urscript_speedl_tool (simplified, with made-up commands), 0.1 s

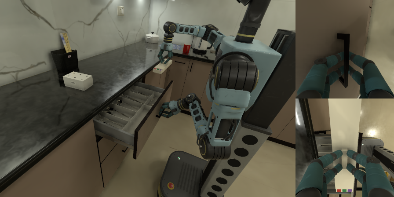R 150 312 1010, 0 100 0, 92 0 -39, 7, tips 19 -12 129, 19 12 130, -19 11 130, -19 -13 130. L 139 558 731, -69 65 30, 60 76 -26, 0, tips 19 7 131, 19 -2 128, -19 -2 128, -19 7 131. Base. Camera 1283, 5 53 84, 100 -9 0

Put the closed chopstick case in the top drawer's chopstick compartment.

right: speedl(in_tool([-0.122, 0.002, 0.021, 0.00, 0.00, 0.00]), a=5)
right: rq_move(255)
right: set_thumb([0.000, 0.000, 0.000])
right: set_index([0.000, 0.000, 0.000])
right: set_middle([0.000, 0.000, 0.000])
right: set_ring([0.000, 0.000, 0.000])
left: speedl(in_tool([0.000, 0.000, 0.000, 0.00, 0.00, 0.00]), a=5)
left: rq_move(255)
left: set_thumb([0.000, 0.000, 0.000])
left: set_index([0.000, 0.000, 0.000])
left: set_middle([0.000, 0.000, 0.000])
left: set_ring([0.000, 0.000, 0.000])
set_base([0.000, 0.000, 0.00])
